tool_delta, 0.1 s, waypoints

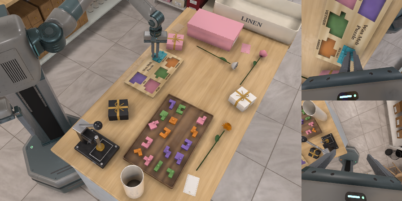R -453 740 363, 0 100 0, -89 0 -45, 128. L 25 1098 1100, 0 100 1, -100 0 1, 12. Base. Camera 1142, 0 82 57, 100 0 0

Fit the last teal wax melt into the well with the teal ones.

R500500500500500500500 L500500508500500499495 B500500499
